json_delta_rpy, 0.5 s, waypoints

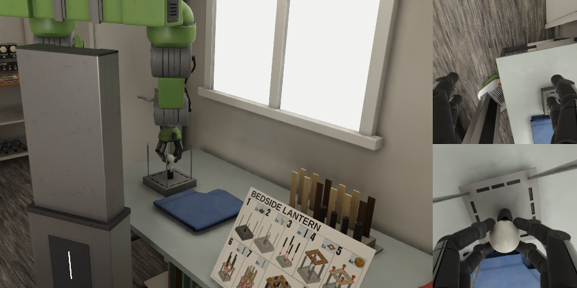R 543 28 126, 0 0 -100, 78 -62 0, 24, tips 18 -20 146, 18 20 145, -18 18 145, -18 -19 146. L 470 422 339, 0 -1 -100, 75 -66 0, 126, tips 18 74 147, 18 -74 147, -18 -74 147, -18 74 147. Base. Camera -1012 -714 826, 89 30 -34, 34 -94 4

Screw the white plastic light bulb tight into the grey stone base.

{"right": {"position": {"x": -0.8, "y": 2.4, "z": -1.8}, "grip": 0.08, "thumb": {"thumb_x": 0.0, "thumb_y": 5.0, "thumb_z": -2.0}, "index": {"index_x": 2.0, "index_y": -8.0, "index_z": -2.0}, "middle": {"middle_x": 2.0, "middle_y": -3.5, "middle_z": -1.0}, "ring": {"ring_x": 2.0, "ring_y": 4.9, "ring_z": -0.9}}, "left": {"position": {"x": -0.1, "y": 0.1, "z": 0.1}}}
